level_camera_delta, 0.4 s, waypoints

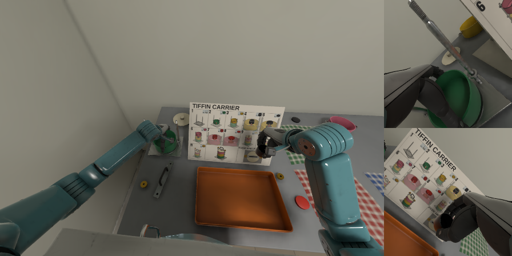R 273 420 269, 0 100 0, 9 0 100, 37, tips 15 19 124, 21 71 126, 4 70 125. L -144 564 421, 0 100 1, -6 1 -100, 96, tips 15 24 117, 22 -111 120, 4 -110 124. Base. Head 5 48. Camera 621, 0 74 67, 100 0 0

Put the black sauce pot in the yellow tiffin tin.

R500500500500500500485t501516496i499490498m500495499 L500506500t497485505i499522506m500518502 B500500500
